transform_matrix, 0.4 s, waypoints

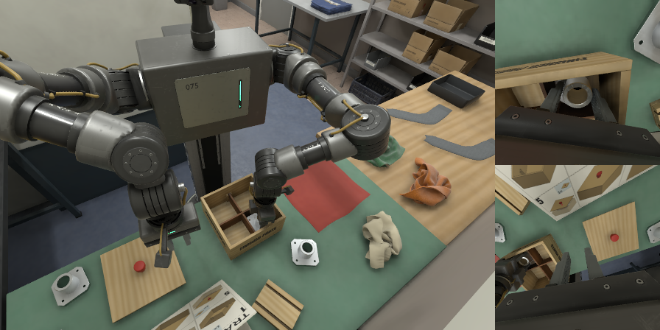R 470 -199 1083, 0 0 -100, 0 -100 0, 28. L 396 62 885, 0 0 -100, 98 -20 0, 51. Base. Camera 728 -149 1639, -58 26 -77, 37 93 4
right matrix: 1.000 0.002 0.001 0.470 0.002 -1.000 -0.001 -0.199 0.001 0.001 -1.000 1.083; gripper: 0.028
left matrix: 0.201 0.980 0.002 0.396 0.980 -0.201 0.003 0.062 0.003 0.001 -1.000 0.885; gripper: 0.051
base: 0.000 0.000 0.000

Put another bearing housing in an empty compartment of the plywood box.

left matrix: 0.200 0.980 0.002 0.395 0.980 -0.200 0.003 0.063 0.004 0.001 -1.000 0.895; gripper: 0.055
